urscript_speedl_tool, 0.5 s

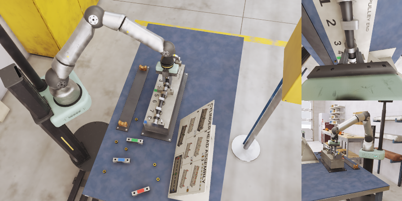R 2 1211 821, -1 98 -20, 96 -4 -27, 21. Base. Camera 1347, -6 86 51, 100 7 0

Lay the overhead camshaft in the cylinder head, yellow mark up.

speedl(in_tool([0.001, 0.001, 0.010, -0.01, 0.04, 0.01]), a=5)
rq_move(139)
set_base([0.000, 0.000, 0.000])
